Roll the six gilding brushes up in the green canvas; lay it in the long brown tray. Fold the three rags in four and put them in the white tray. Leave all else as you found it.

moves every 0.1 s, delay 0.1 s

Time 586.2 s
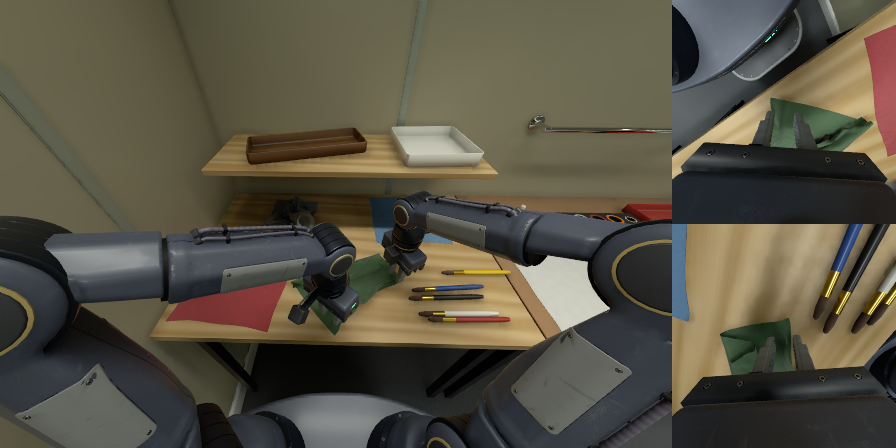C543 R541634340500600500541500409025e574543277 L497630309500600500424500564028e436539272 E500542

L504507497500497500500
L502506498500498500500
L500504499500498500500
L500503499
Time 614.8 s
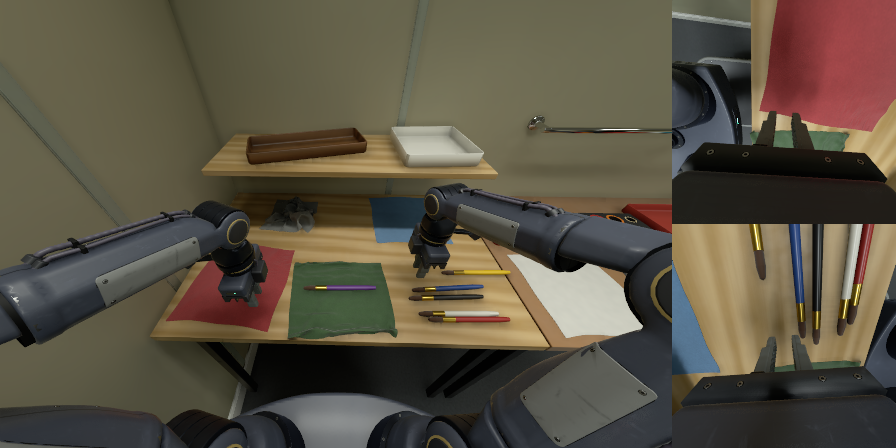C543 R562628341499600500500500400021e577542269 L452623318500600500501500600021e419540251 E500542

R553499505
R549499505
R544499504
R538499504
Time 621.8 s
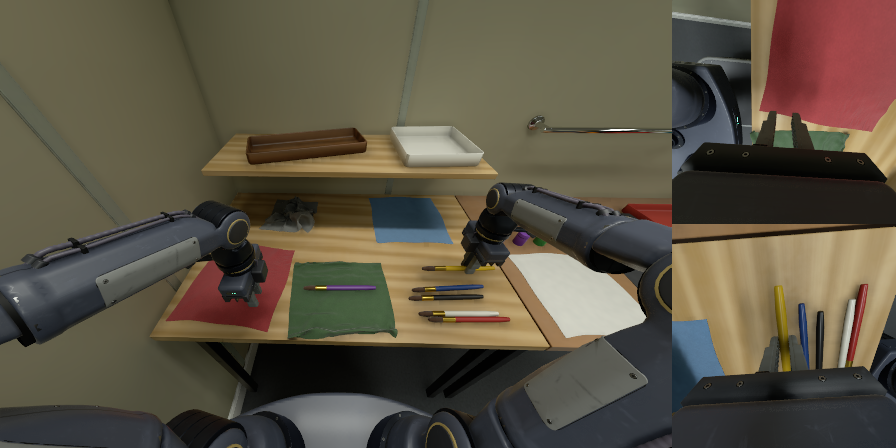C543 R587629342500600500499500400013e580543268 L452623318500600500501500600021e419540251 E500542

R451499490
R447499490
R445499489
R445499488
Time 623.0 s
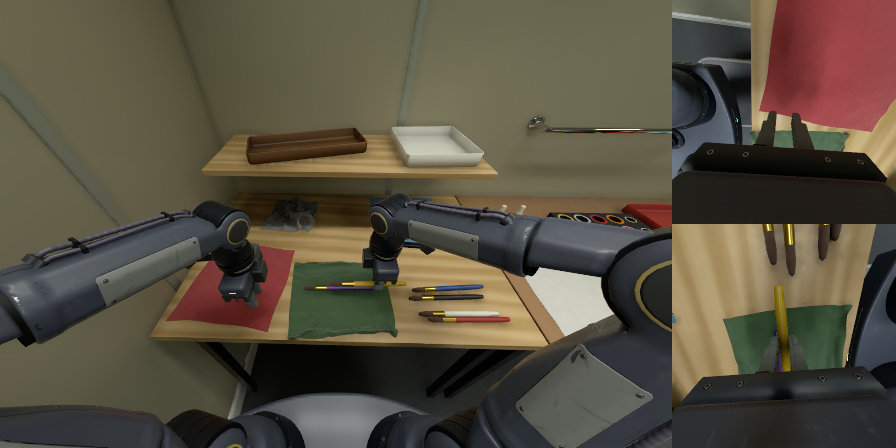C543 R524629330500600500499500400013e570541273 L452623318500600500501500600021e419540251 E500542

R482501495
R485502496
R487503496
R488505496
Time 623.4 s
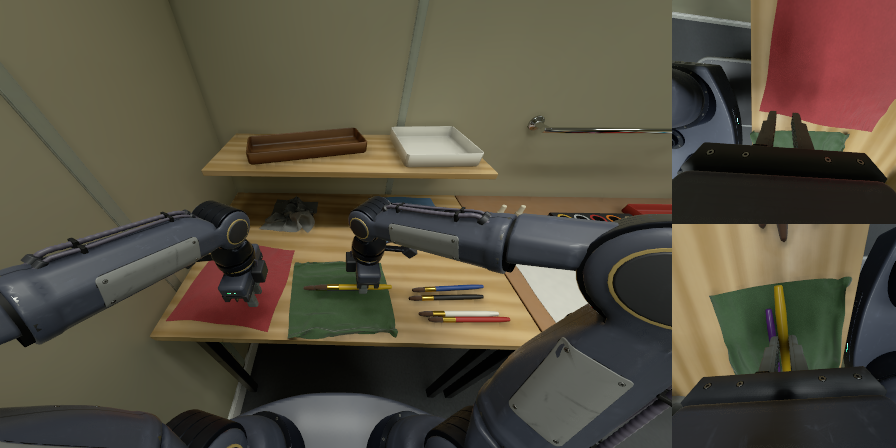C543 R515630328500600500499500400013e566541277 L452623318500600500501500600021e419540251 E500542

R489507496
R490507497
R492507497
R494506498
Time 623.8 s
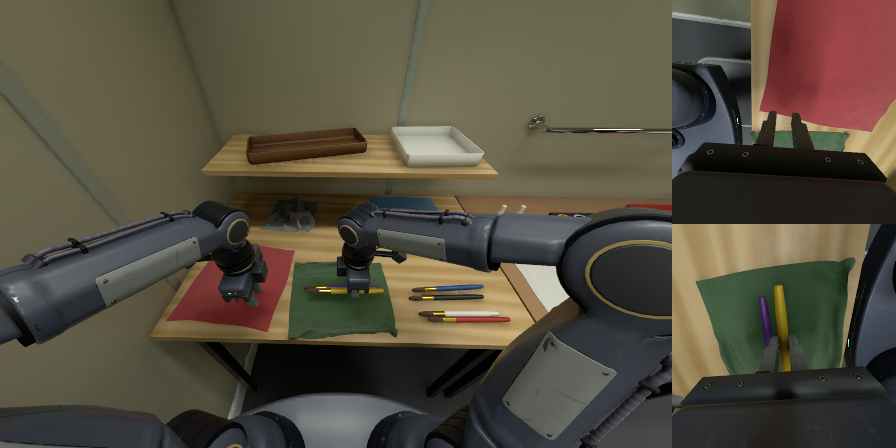C543 R510632327500600500500500400013e564542280 L452623318500600500501500600021e419540251 E500542

R496506499
R498505499
R499504499
R499503499
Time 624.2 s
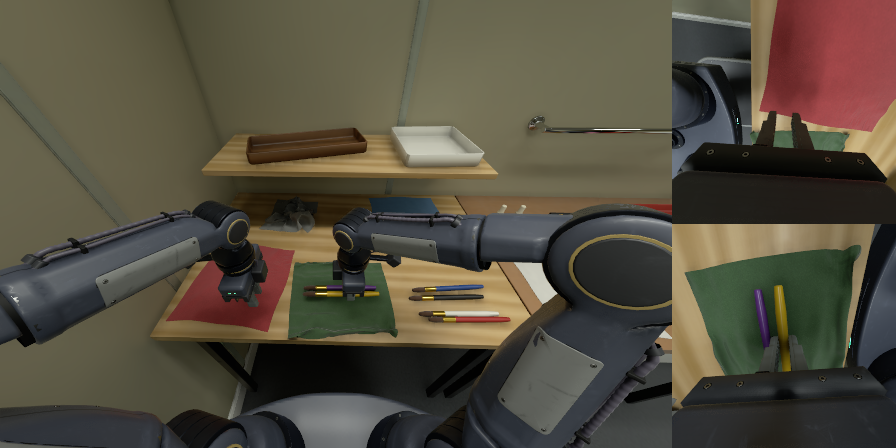C543 R509635327500600500500500400013e563542281 L453623318500600500501500600021e419540251 E500542

R499504499
R500504499
R500503499
R500503499
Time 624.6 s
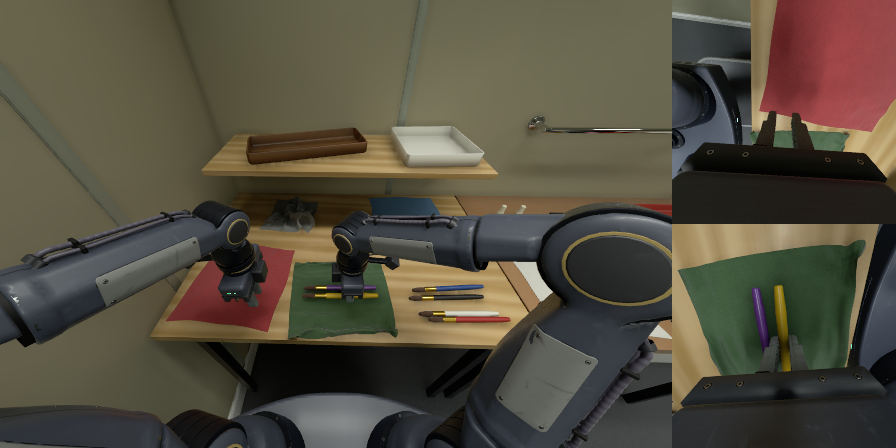C543 R508637327500600500500500400013e562542282 L452623318500600500501500600021e419540251 E500542

R500503499
hold
R501501500
hold
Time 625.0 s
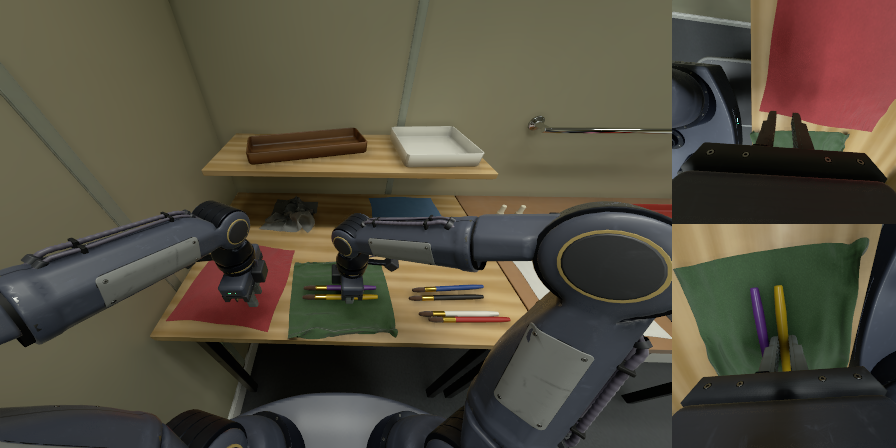C543 R508638327500600500500500400013e562543283 L452623318500600500501500600021e419540250 E500542

hold
hold
R500500499500500500510
R500500499500500500506
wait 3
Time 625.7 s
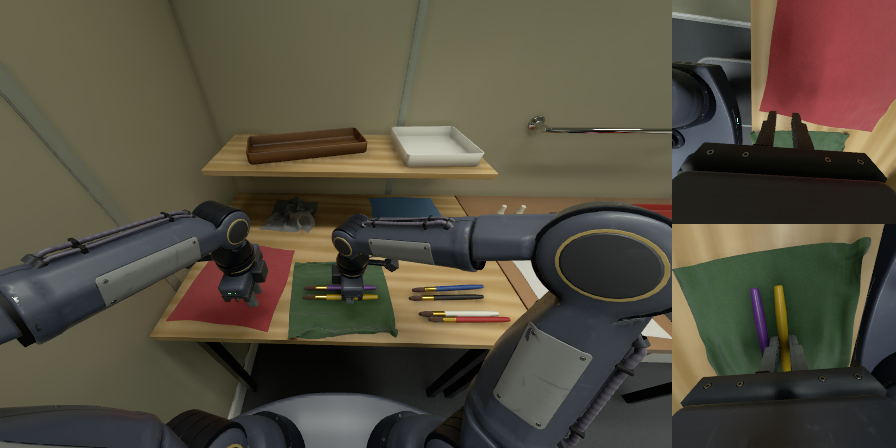C543 R508639327500600500500500400014e562543283 L452623318500600500501500600021e419540250 E500542

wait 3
R500498499
R500497499
R500496499
R500494499
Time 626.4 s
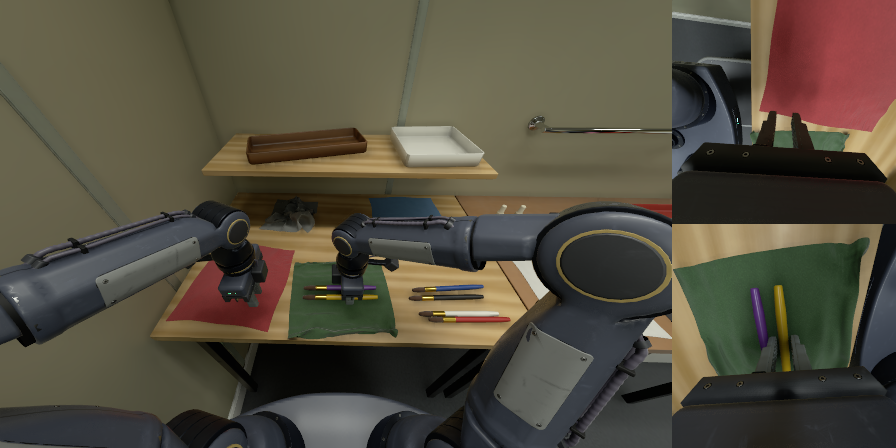C543 R508638327500600500499500400019e562542283 L452623318500600500501500600021e419540250 E500542

R500492499
R501491499
R504489499
R508487499
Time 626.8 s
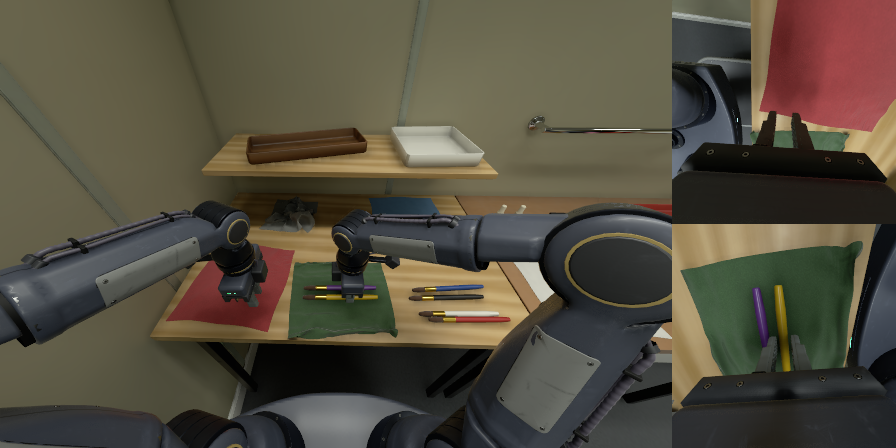C543 R508635327500600500500500400019e563542281 L452623318500600500501500600021e419540251 E500542

R509489498
hold
hold
hold
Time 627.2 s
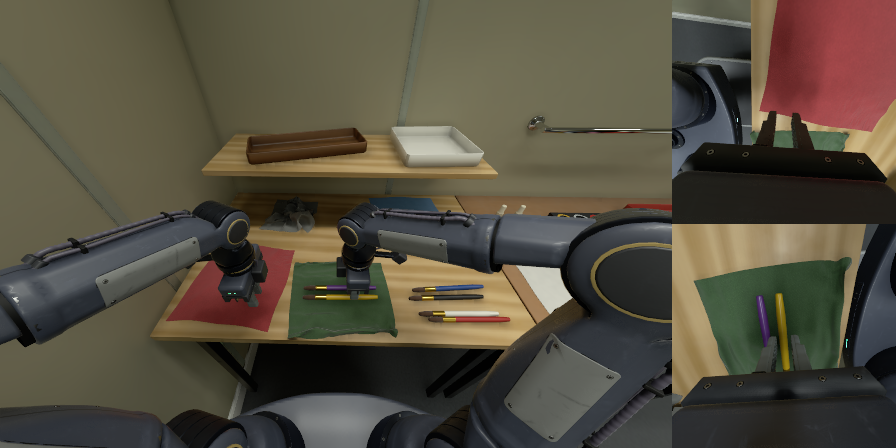C543 R511631326500600500500500400019e565541278 L452623318500600500501500600021e419540251 E500542

hold
hold
R501500499
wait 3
R514494497500500500480
R528490495
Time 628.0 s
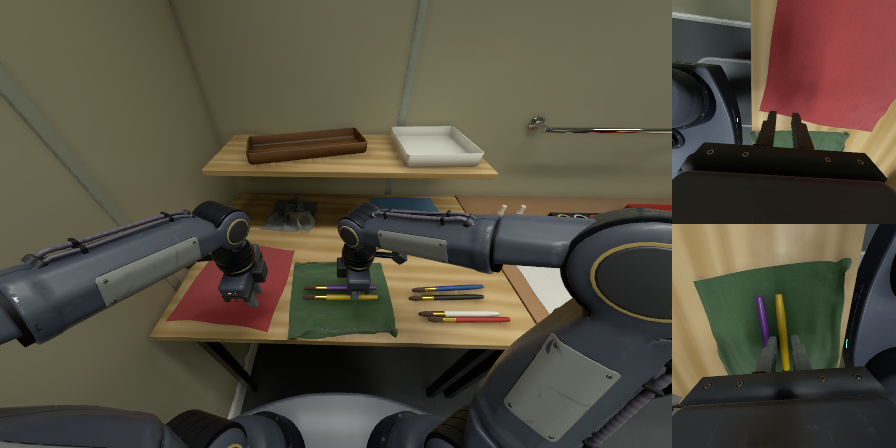C543 R512631326500600500500500400019e566541277 L452623318500600500501500600021e419540251 E500542

R535492494
R535496495
R538498495
R543499494
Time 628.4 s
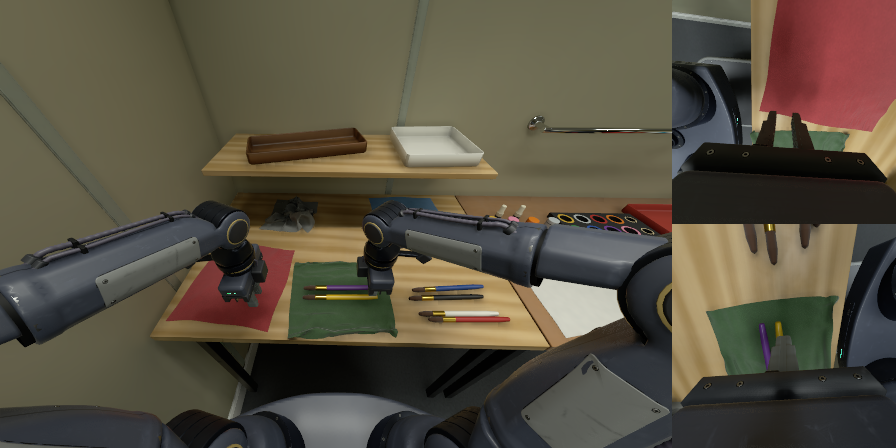C543 R526629324500600500500500400000e573540267 L452623318500600500501500600021e419540251 E500542

R547499493
R549499493
R552499493
R554499493
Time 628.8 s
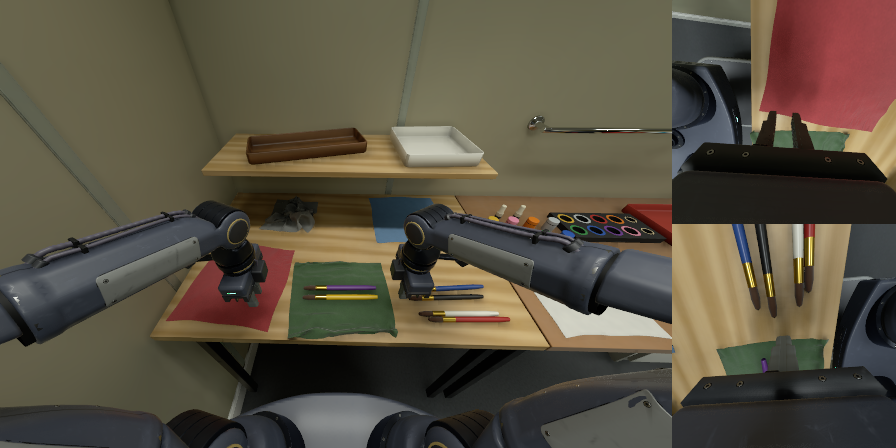C543 R547628322499600500500500400000e578540254 L452623318500600500501500600021e419540251 E500542

R552500493
R553500493
R553499494
R550499494
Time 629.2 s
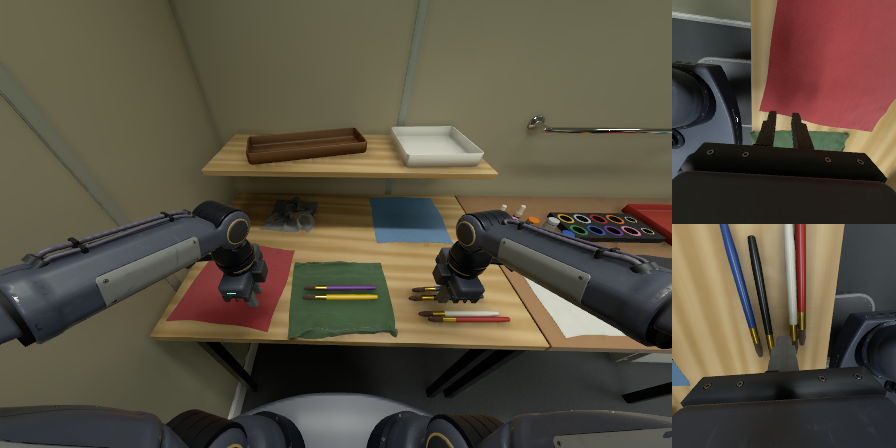C543 R569629319499600500500500400000e578540246 L452623318500600500501500600021e419540251 E500542

R548499494
R545499494
R540499495
R536499495
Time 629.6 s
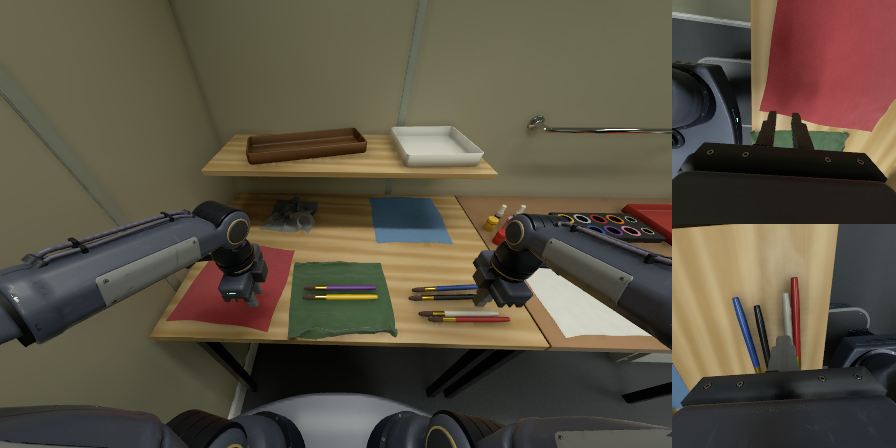C543 R589628316499600500500500400000e577540245 L452623318500600500501500600021e419540251 E500542

R529500495
R523500496
R519500497
R516501497
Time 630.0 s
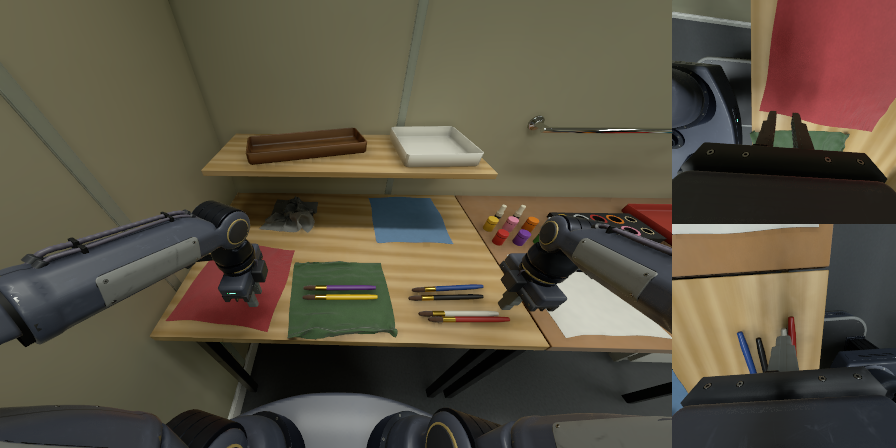C543 R601628314499600500500500400000e577540246 L452623318500600500501499600021e419540251 E500542

R513503497
R512504497
R511505497
R510505498
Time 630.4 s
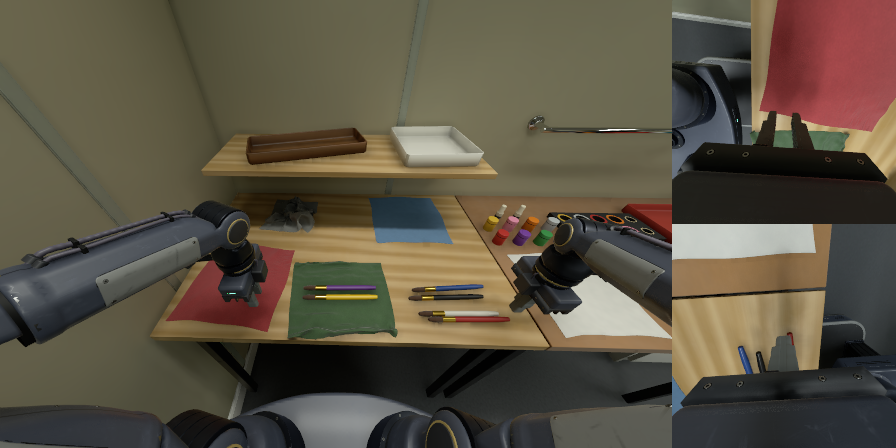C543 R607630313500600500500500400000e578540248 L452623318500600500501500600021e419540251 E500542

R508506498
R506506498
R503506498
R501504499
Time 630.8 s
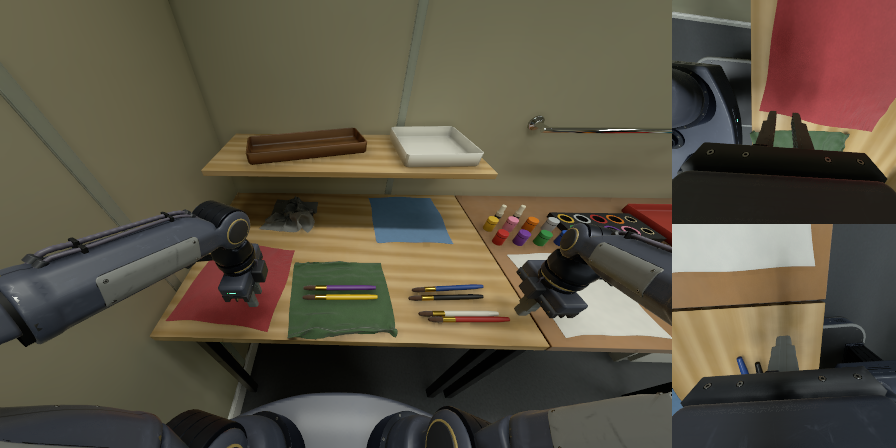C543 R610633313500600500500500400000e578540250 L452623318500600500501500600021e419540251 E500542

R500502499
R500501499
hold
R500500500
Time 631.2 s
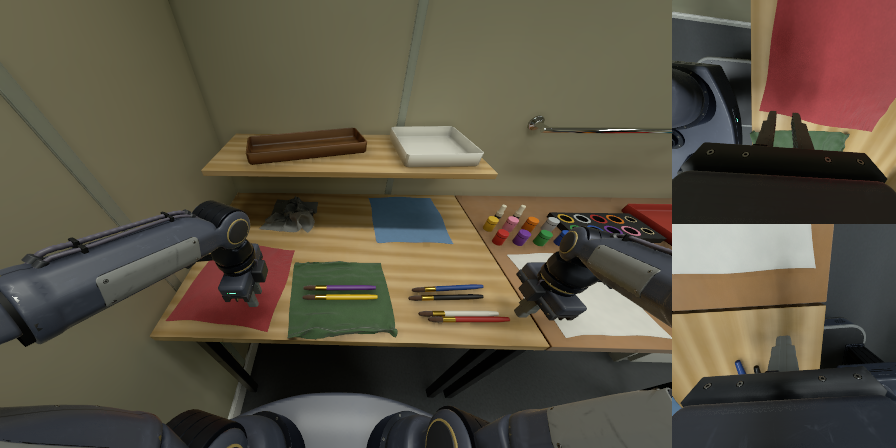C543 R611634313500600500500500400000e578540251 L452623318500600500501500600021e419540251 E500542

hold
hold
R500501499
R500503499
